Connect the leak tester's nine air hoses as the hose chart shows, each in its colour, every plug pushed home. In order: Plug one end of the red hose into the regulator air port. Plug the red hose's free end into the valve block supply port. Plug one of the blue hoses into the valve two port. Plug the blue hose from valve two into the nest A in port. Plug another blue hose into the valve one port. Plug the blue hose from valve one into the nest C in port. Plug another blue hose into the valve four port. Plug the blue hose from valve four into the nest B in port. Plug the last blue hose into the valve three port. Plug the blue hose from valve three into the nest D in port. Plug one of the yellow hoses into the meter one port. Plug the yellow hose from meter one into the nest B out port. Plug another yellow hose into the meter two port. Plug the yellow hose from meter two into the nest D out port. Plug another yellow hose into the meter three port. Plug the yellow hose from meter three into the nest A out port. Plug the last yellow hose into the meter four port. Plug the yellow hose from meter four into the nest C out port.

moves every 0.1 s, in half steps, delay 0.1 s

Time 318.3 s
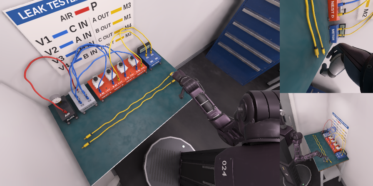C564 R568671365546574549427500568010t515523591i514556591m506536562r492534555l482533551e604640274

hold
hold
R496500500
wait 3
R487498510e498500521
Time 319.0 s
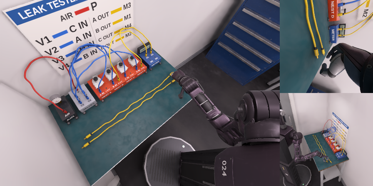C564 R567671365546574549427500568010t515523591i514556591m506536562r492534555l482533551e603640275

R475498527e498498545
R465498538e499494566
R463500543501502502500e500490572
R468500536e493492556
